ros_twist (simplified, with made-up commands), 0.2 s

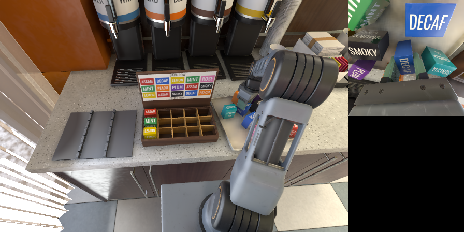R 501 -200 63, 0 0 -100, -59 80 0, 32. Base. Head -4 53. Camera 14 161 646, 60 -4 -80, -7 -100 0

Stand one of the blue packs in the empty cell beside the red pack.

twist: {linear: {x: -0.001, y: 0.000, z: 0.056}, angular: {x: 0.00, y: 0.00, z: 0.00}}
gripper: {position: 0.030}
cmd_vel: {linear: {x: 0.000, y: 0.000}, angular: {z: 0.00}}
head: {pan: 0.00, tilt: 0.00}
